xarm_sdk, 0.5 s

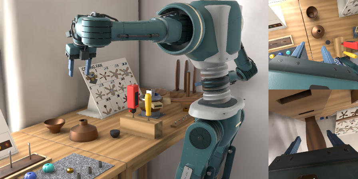R 342 -663 890, 96 -1 -29, 1 100 0, 90. L 448 297 1102, 31 -14 -94, -43 -90 0, 58. Base. Camera -518 1308 1358, 55 -80 -23, -83 -56 -1
right.set_servo_cartesian([341.6, -662.6, 890.3, 179.4, 73.3, 179.0])
right.set_gripper_position(693)
left.set_servo_cartesian([447.8, 296.7, 1102.4, -179.9, -19.9, -25.5])
left.set_gripper_position(447)
base.move(0.0, 0.0, 0.0)

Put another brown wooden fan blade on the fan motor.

right.set_servo_cartesian([382.3, -663.3, 879.1, 179.8, 73.2, 179.3])
left.set_servo_cartesian([447.8, 296.8, 1102.4, -179.8, -19.8, -25.6])
